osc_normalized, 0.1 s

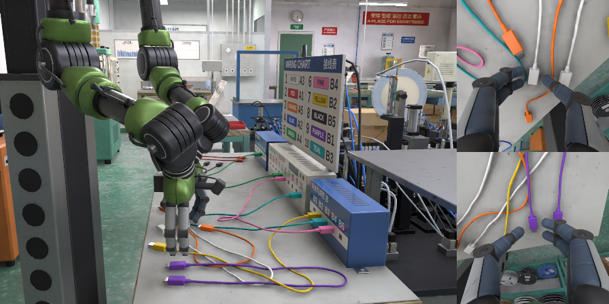R 317 -318 55, 0 0 -100, 13 -99 0, 28, tips 0 -23 145, 12 22 146, -12 22 147. L 276 -119 24, 0 1 -100, -76 -65 0, 27, tips 0 23 146, 12 -22 146, -12 -22 146. Base. Camera 497 -982 383, -13 97 -22, 99 13 0

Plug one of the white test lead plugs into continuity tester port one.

[0.000, 0.000, 0.000, 0.000, 0.000, 0.000, 0.56, 0.000, 0.000, 0.000, 0.000, 0.000, 0.000, 0.000, 0.000, 0.000, -0.012, -0.010, -0.006, 0.000, 0.000, 0.000, 0.57, 0.000, 0.000, 0.000, 0.000, 0.000, 0.000, 0.000, 0.000, 0.000, 0.000, 0.000, 0.000]
